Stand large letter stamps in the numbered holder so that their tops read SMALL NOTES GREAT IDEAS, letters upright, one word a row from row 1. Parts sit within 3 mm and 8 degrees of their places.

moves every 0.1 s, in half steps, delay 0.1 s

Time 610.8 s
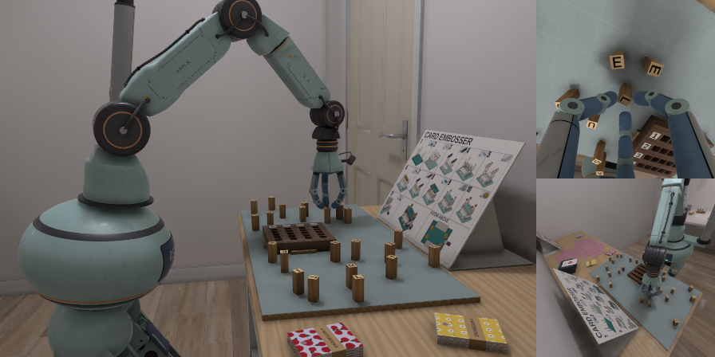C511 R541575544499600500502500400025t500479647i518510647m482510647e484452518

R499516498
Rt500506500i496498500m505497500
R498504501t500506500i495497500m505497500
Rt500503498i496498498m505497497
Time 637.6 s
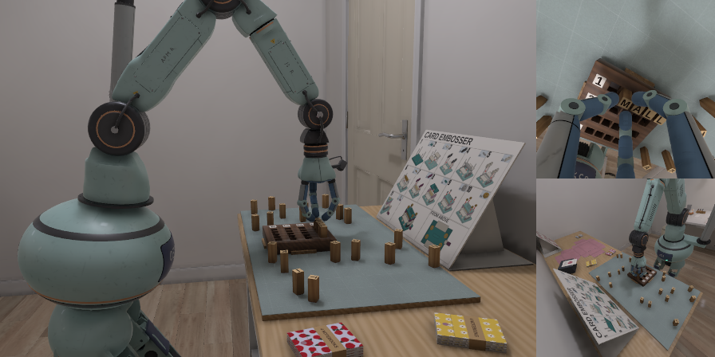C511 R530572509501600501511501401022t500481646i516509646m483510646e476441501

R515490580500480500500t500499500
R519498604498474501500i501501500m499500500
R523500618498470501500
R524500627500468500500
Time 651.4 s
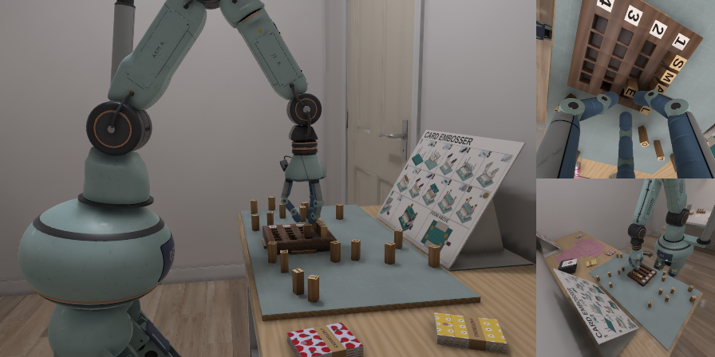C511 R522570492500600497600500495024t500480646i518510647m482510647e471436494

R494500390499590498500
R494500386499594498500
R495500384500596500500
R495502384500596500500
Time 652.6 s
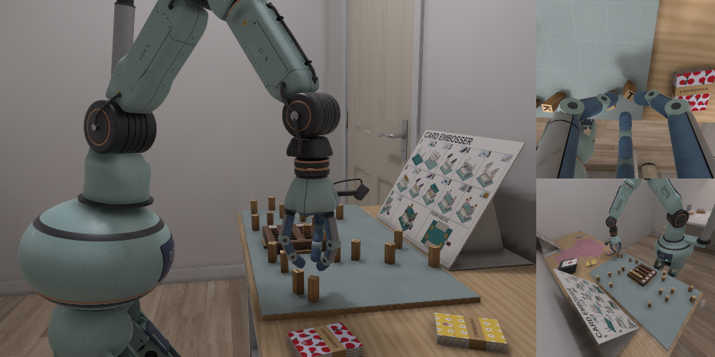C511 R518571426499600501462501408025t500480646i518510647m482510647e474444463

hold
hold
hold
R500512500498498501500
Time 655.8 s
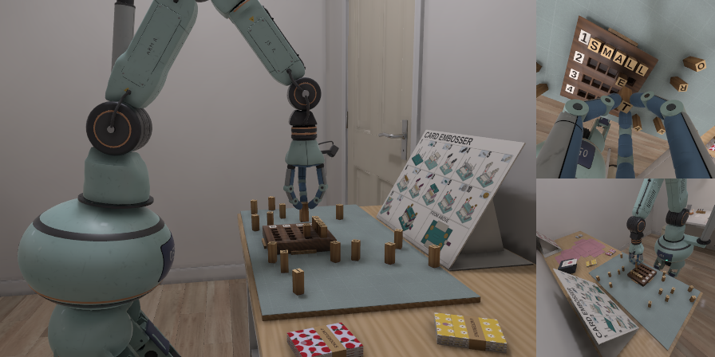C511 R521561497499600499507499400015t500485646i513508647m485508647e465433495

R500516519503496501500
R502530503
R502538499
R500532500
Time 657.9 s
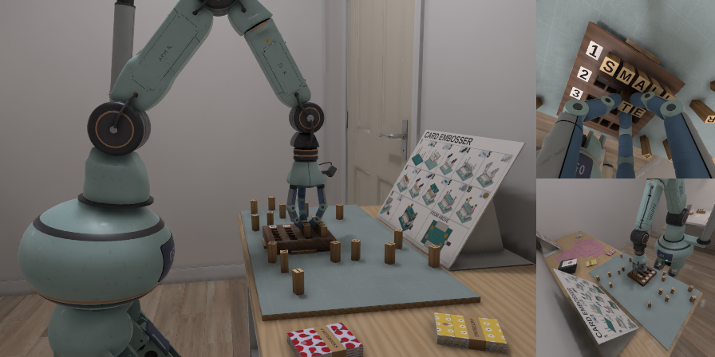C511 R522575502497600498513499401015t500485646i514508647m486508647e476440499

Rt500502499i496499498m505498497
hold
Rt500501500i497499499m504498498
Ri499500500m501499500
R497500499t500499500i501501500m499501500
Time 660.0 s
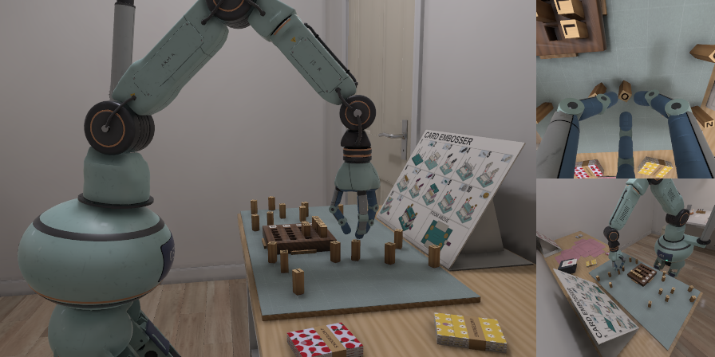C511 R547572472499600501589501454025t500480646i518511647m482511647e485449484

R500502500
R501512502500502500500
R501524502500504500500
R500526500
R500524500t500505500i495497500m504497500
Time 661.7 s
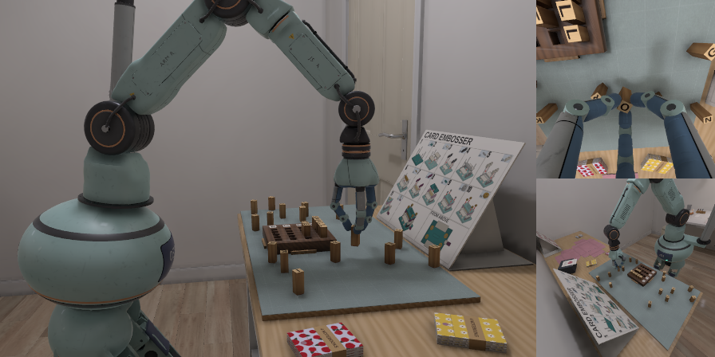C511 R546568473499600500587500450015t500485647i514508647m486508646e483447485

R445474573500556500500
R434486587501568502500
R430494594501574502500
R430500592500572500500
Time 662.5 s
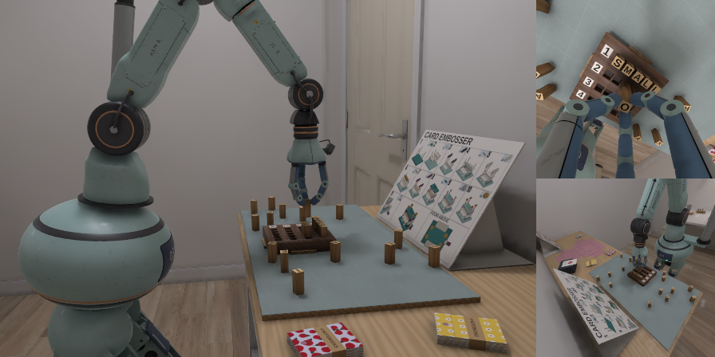C511 R522561505500600499518499402015t500485647i514508647m486508646e466433498

R498530504501504502500
R498538501
R500532500
R500522500
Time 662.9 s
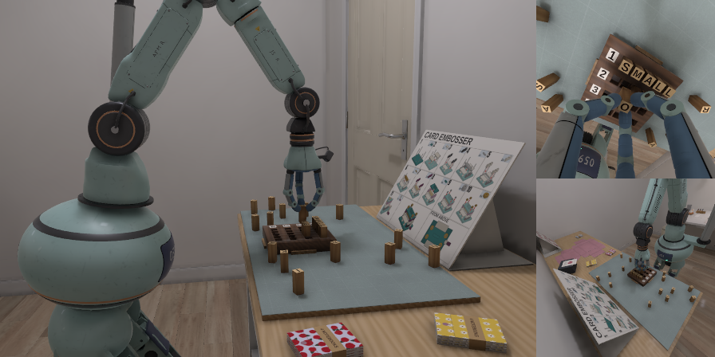C511 R521567507499600500512500401015t500485647i514508647m486508646e469435500

hold
R500502500t500504498i494498497m505498498
hold
hold
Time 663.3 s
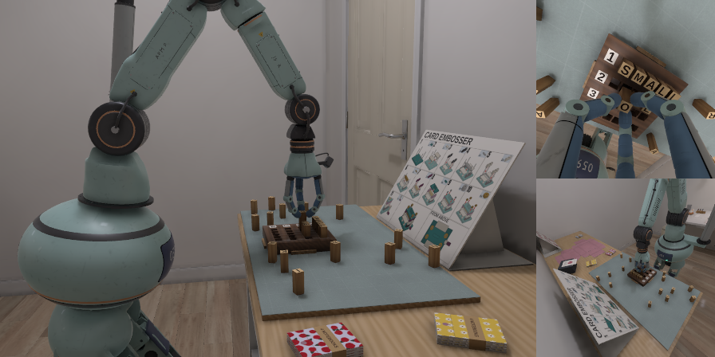C511 R521570507499600500512500401015t500485646i514508647m486508646e471437500

R500502500499502498500
R501502502500508496500
R501504502500508496500
R502508499
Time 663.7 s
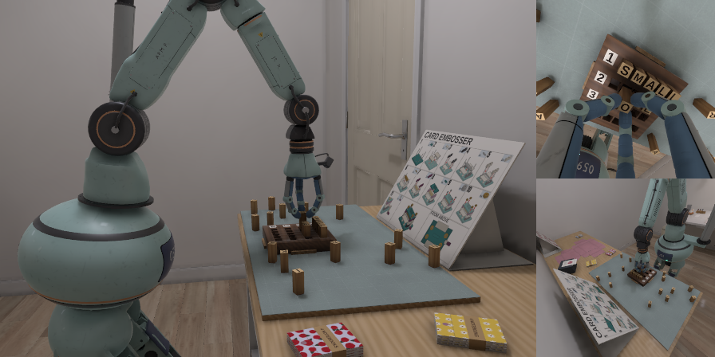C511 R521570507500600500509500400015t500485646i514508647m486508647e471437500

R502510499500502500500
R501510502
R500510500
R500510500
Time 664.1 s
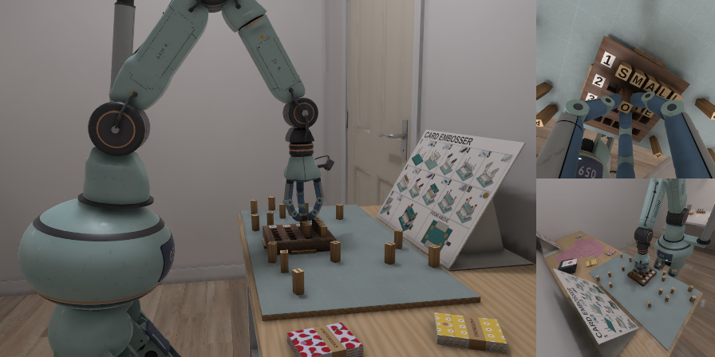C511 R521572507501600500507500400015t500485646i514508647m486508647e472438500

R500512500
R500512500
R500508500
Rm506498497
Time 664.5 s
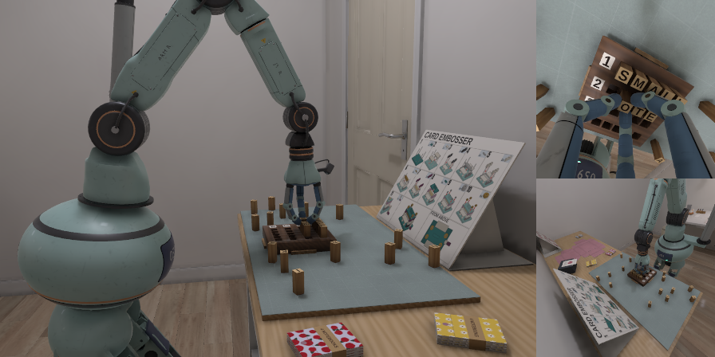C511 R521575507501600500507500400015t500485646i514508647m486508647e474439501

hold
hold
Rt500502499i497499499m503499499
R497500499t500499500i499500500m500500501
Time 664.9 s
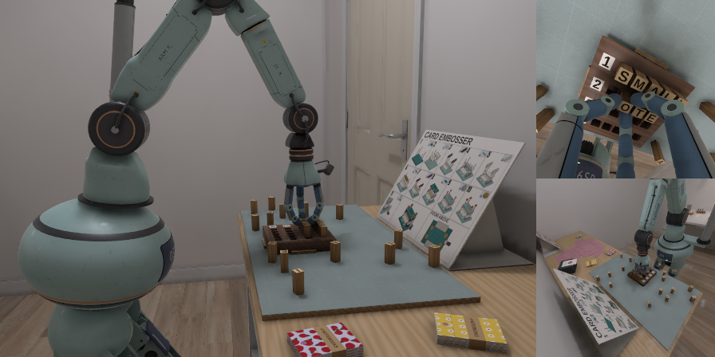C511 R521575507501600500507500400015t500485646i514508647m486508646e474439501

R497492499t500498500i502501500m498501500
R498482501500498500500t500496500i503502500m497502500
R500476507500492500500
R502474518500482500500t500497500i502501500m498501500
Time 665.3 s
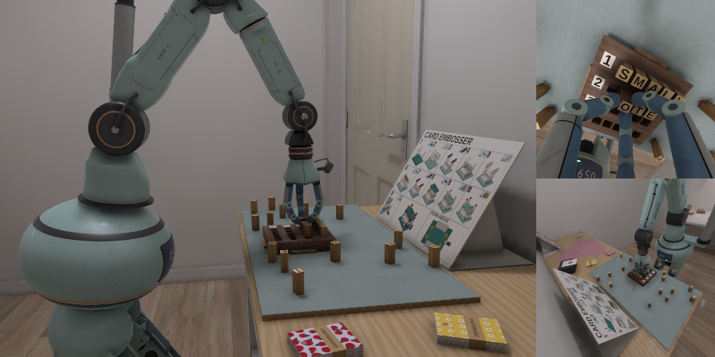C511 R521573507501600500508500400020t500483646i516509647m484509647e473438500

R505482542500458500500
R508490568500432500500
R509496589498410501500
R510500602498396501500
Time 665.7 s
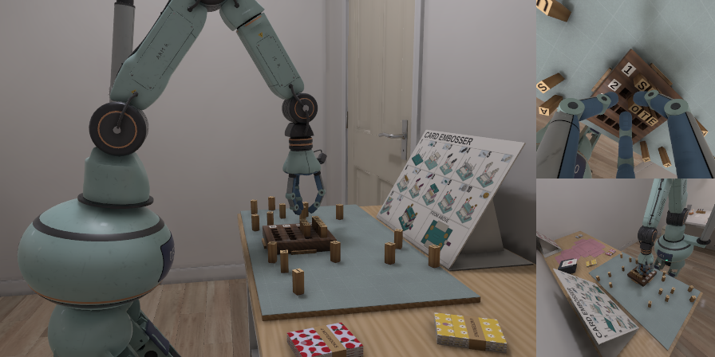C511 R522569516501600500538499408024t500480646i517510647m482510647e470437503

R511502607499392503500
R512502608501388502500
R511500607501390502500
R510500602500394500500
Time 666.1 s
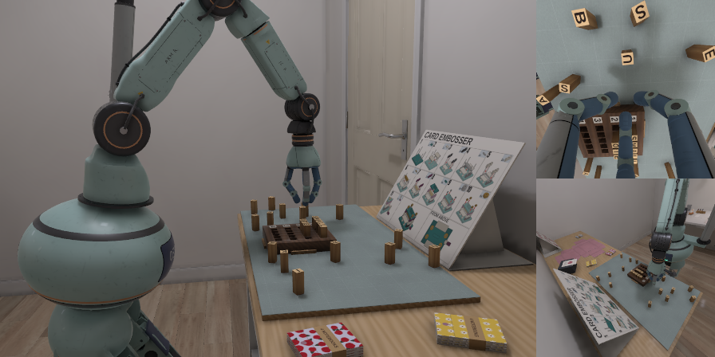C511 R525569539500600500594500465024t500480646i517510647m482510647e473441514

R511506595500402500500
R508510580501418502500
R506510551501448502500
R502510525502474499500
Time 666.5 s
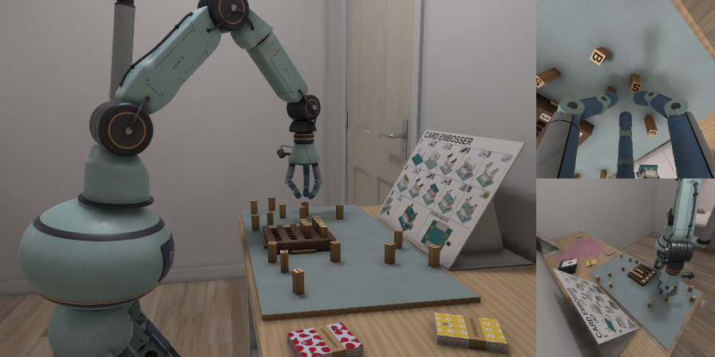C511 R527570560499600499593501537024t500480646i517510647m482510647e476447524

R501506509502490499500
hold
hold
hold
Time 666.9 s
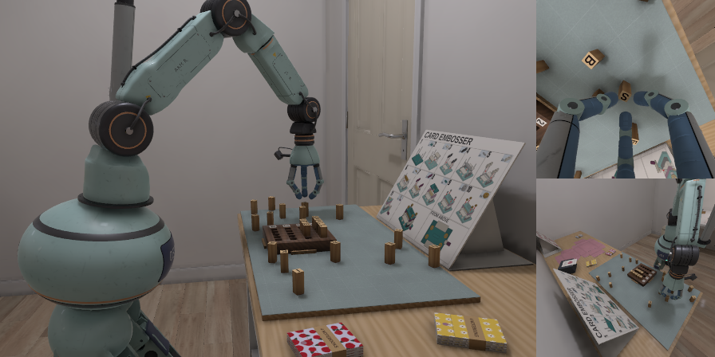C511 R527572563499600500588501548024t500480646i517510647m482510647e477449526

R500512500
R500524500
R500526500
R499522498t500504501i495497500m505497500
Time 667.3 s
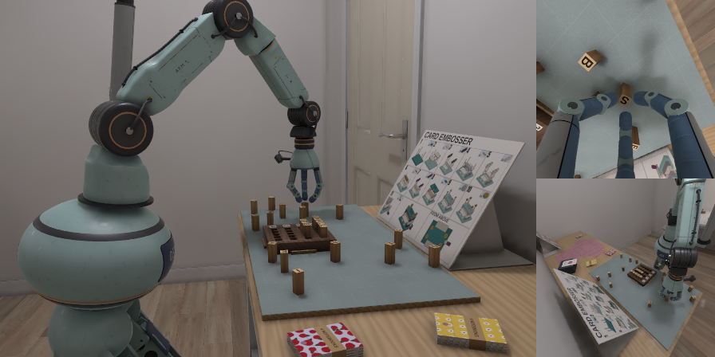C511 R527575563499600500588501548024t500480646i517510647m482510647e478450527

R499516498
R500510500t500505500i495497500m505497500
Rt500506499i499499499
Rt500503499i495497498m504498498
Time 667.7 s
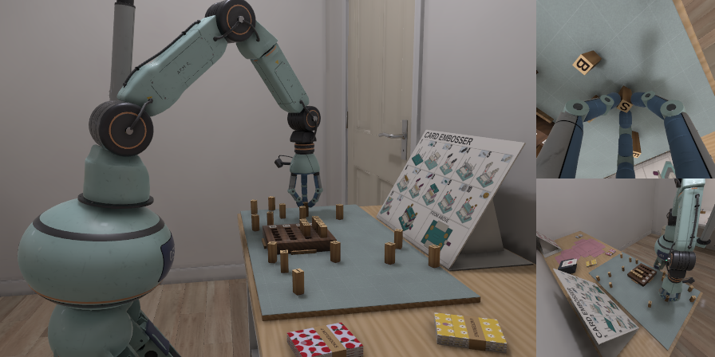C511 R527578563499600500588501548017t500484647i514508648m485508648e479452528

Rt500504498i492495496m508496496
R500498500
R500484500i492497496
R499468498
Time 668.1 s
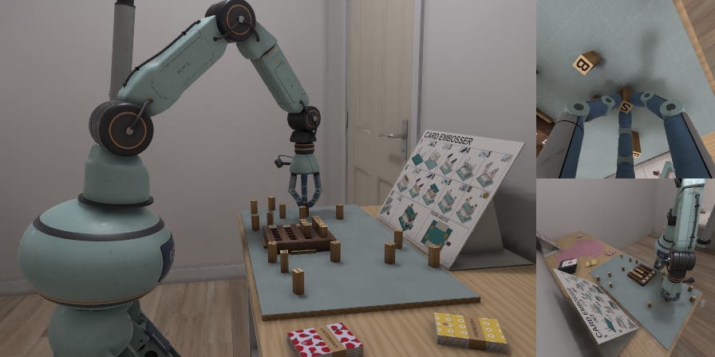C511 R527578563499600500588501548015t500485647i514507647m486507647e479452528

R500450493500496500500i493498497m507498497
R500440481500490500500
R497444454500478500500
R495456425498464501500
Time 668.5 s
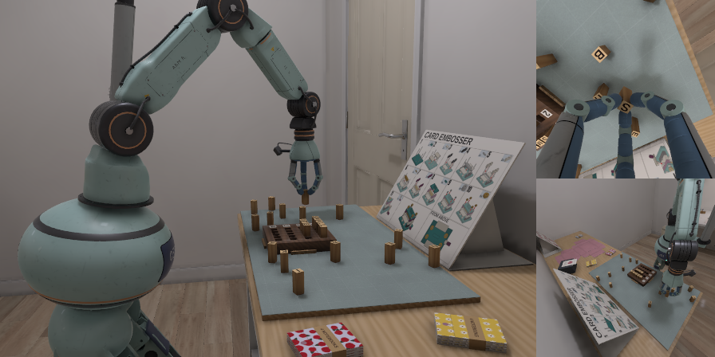C511 R527566560500600500585500553015t500486646i514508647m486507647e475446524

R496474401498454501500
R496488389500448500500
R494496383500444500500
R494500383498444501500
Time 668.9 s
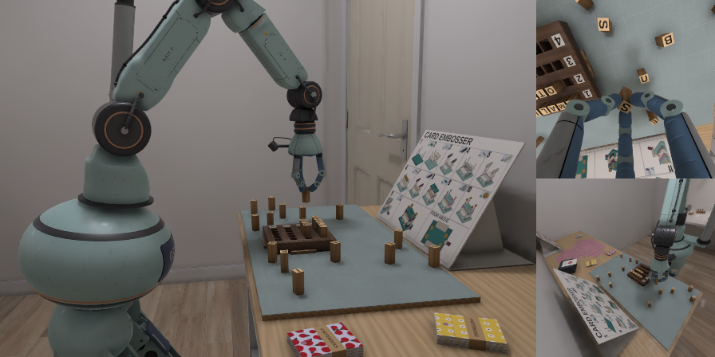C511 R526561538500600501561500579015t500486646i514508647m486507647e470438513

R494500383498444501500
R494500386498444501500
R494500383497442499500
R495500387497446499500
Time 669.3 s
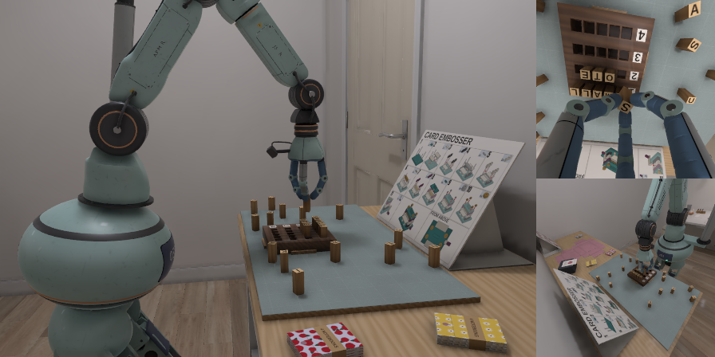C511 R524561512499600501522500598015t500486646i514508647m486507647e467434502

R495500406498454501500
R497502428498464501500
R498508456497478499500
R500516481t500502499i492498497m508498496
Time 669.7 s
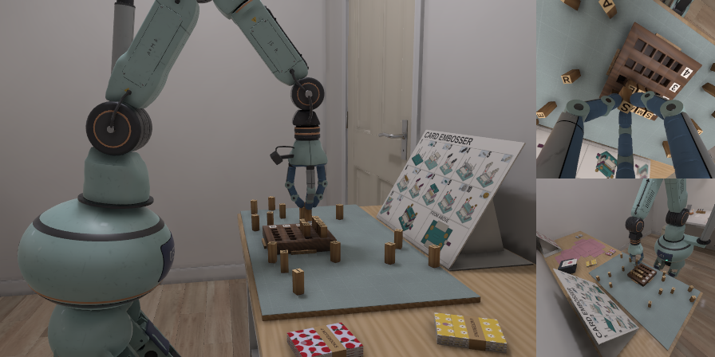C511 R523561493499600501491499600015t500486646i514508647m486507647e466433494

R500530496500498500500
R500538500
R501532502
R500522500
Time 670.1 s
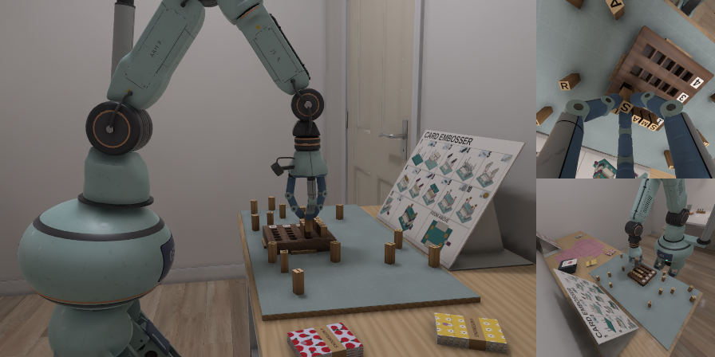C511 R523568492499600500489499599015t500485646i514508647m486507647e470436493

R500510500
hold
hold
R500500500
R500502500499498503500
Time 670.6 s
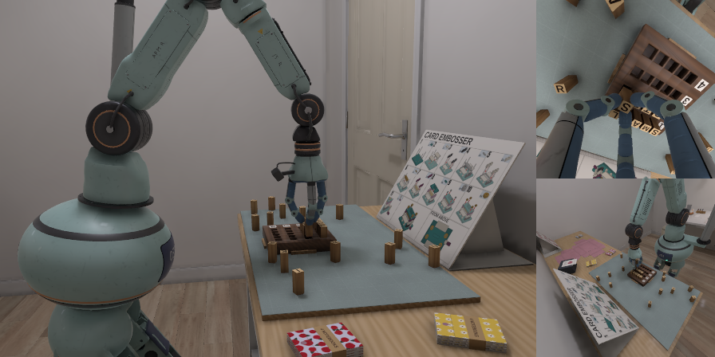C511 R523570492499600500489500599015t500485646i514508647m486507647e472437494

R500504500499496506500
R500508500
R502510499
R500510500
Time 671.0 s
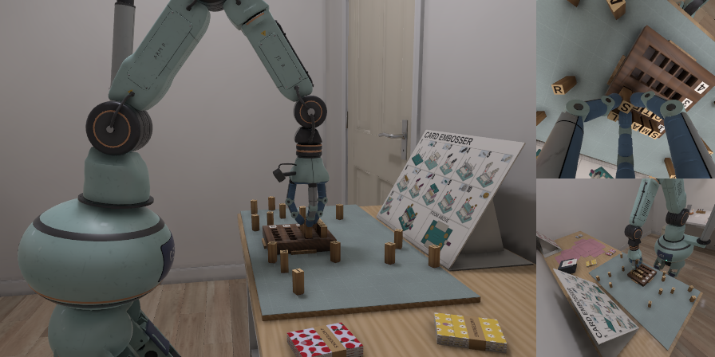C511 R522571492497600500487500599015t500485646i514508647m486507647e473438494

R500510500
R500510500
R500510500
R500512500
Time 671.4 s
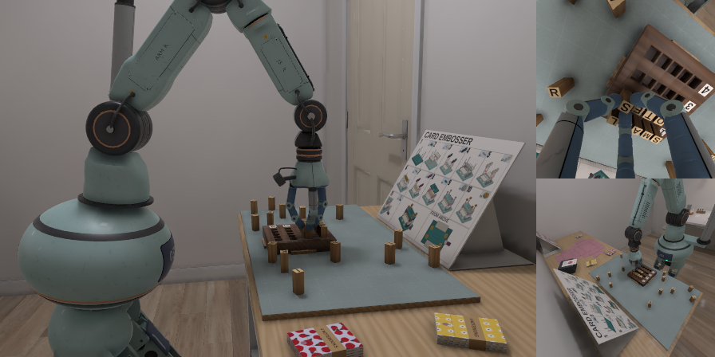C511 R523574492497600500487500599015t500485646i514508647m486508647e475439494

R500510500
R500506500
hold
hold
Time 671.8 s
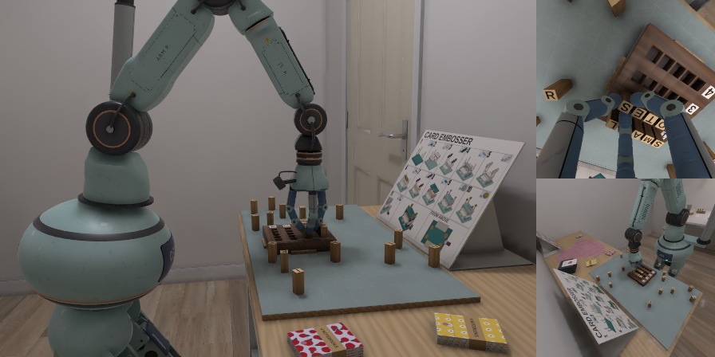C511 R523575492497600500487500599015t500485646i514508647m486508647e476440494

hold
R500500500501500502500t500501499i494499497m506499498
Rt500501500i498499499m502500499
R497492499t500499500i501501500m499501500
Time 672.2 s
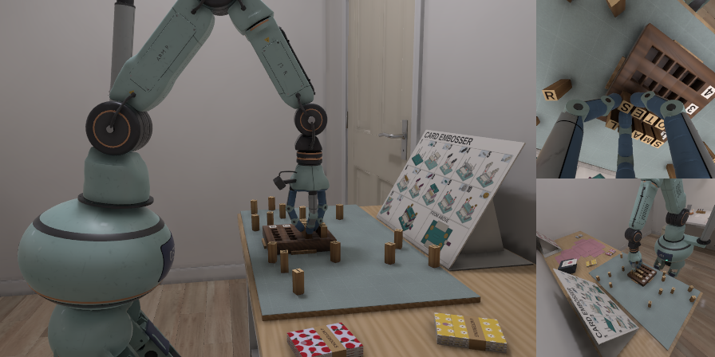C511 R522575492496600500487499599015t500485646i514508647m486508647e476440494

R499482498t500497500i503502500m497502500
R507476496500504500500t500495500i504502500m496502500
R520474490500512500500
R547482477500528500500m499501500
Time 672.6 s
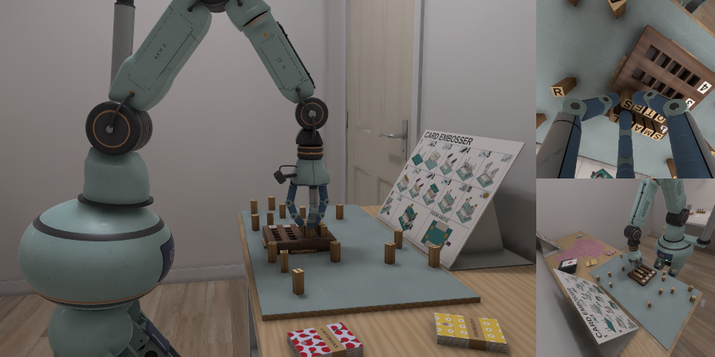C511 R523571491496600500490499599023t500481646i517510647m483509647e474439493

R578490462499544498500
R604496448497560499500i500500499
R616500440497568499500
R618502439499570498500
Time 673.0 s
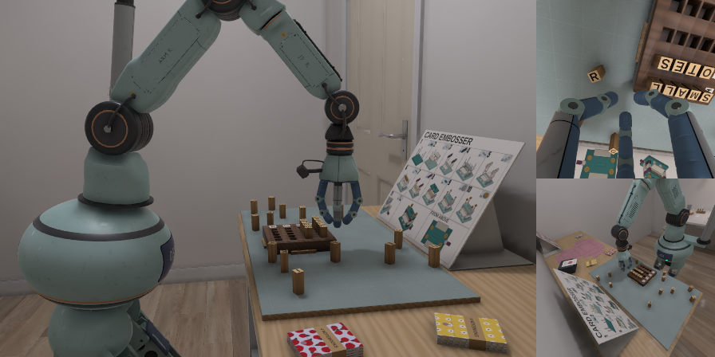C511 R542569482496600501526500596025t500480647i518510647m482510647e481444490

R622500439499572498500
R621500440498570497500
R619502441498570497500
R606506447498562497500
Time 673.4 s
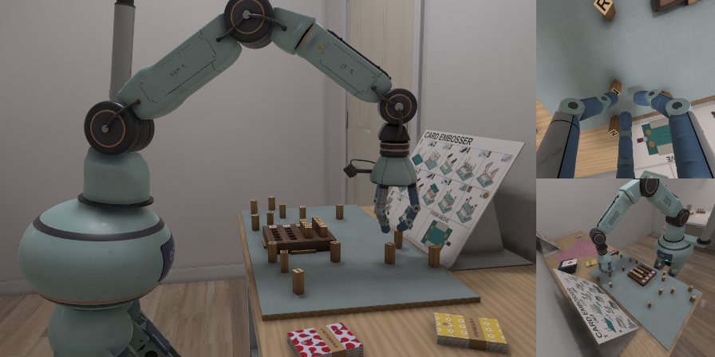C511 R568569468497600501572501569025t500480647i518510646m482510647e494460483

R591510454498554497500
R557510471498534497500
R531510485500518496500
R511506495
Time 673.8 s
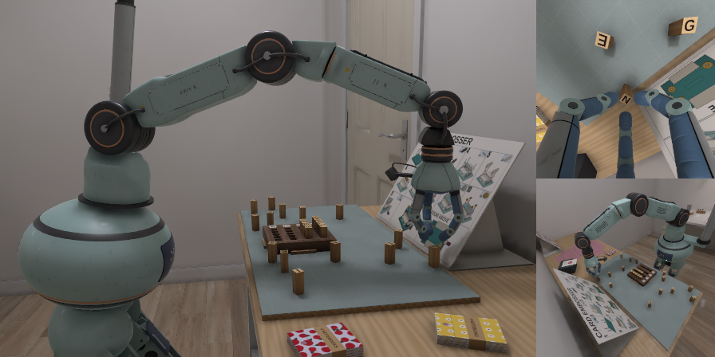C511 R584571460498600501591502541025t500480647i518510646m482510647e504480477

R504502500499502498500
hold
hold
R500512500500498500500
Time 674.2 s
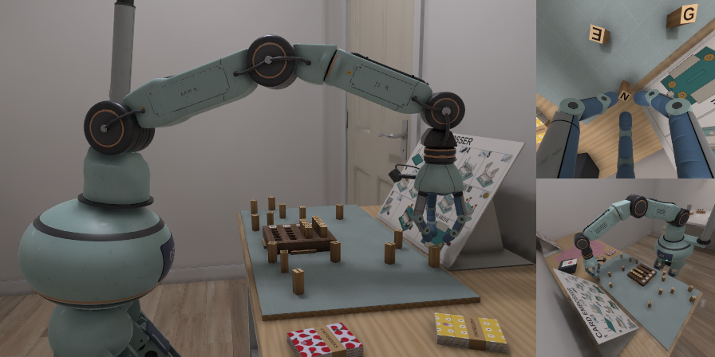C511 R585572459499600500592501539025t500480647i518510646m482510647e505482477

R500524500
R500528500
R500524500t500505500i496498500m505497500
R500516500
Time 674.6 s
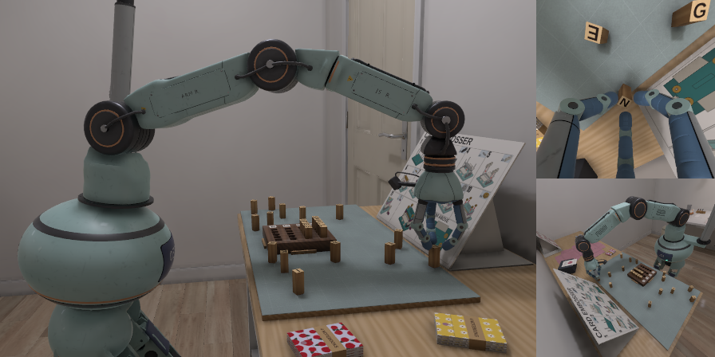C511 R585576459499600500592501540025t500480647i518510646m482510647e506484477

R500508500t500505500
Rt500505500i496498500m505497500
R500502500t500502499i497499499m504498498
Rt500503498i494497497m507497496
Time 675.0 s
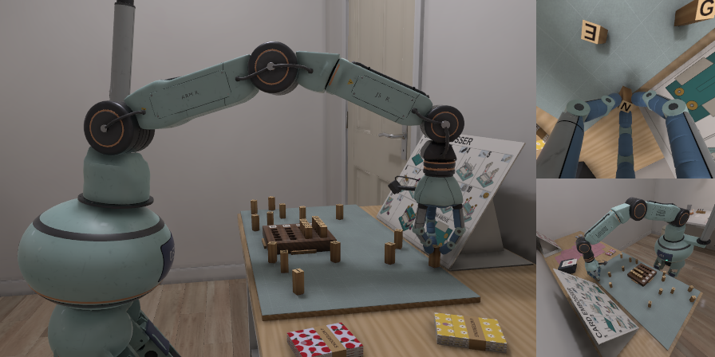C511 R585578459499600500592501540016t500486647i515509647m486508648e506485477

R500500500
R500486500t500503498m506497497
R497468502
R488448510500510500500m505498498
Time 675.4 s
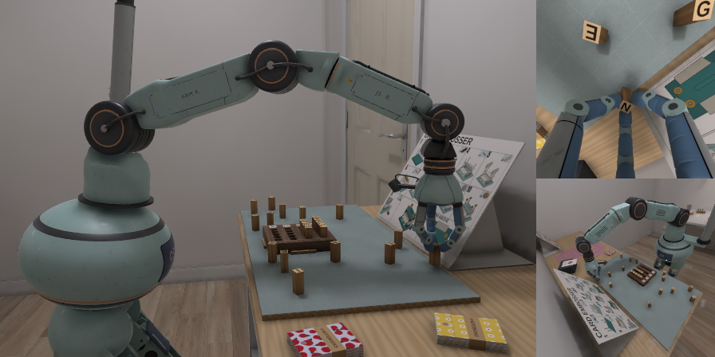C511 R585576460499600500592501540015t500485646i515508646m487507646e506485477

R473438522500522500500
R447444540500542500500
R423456561500562500500
R406472576500576500500
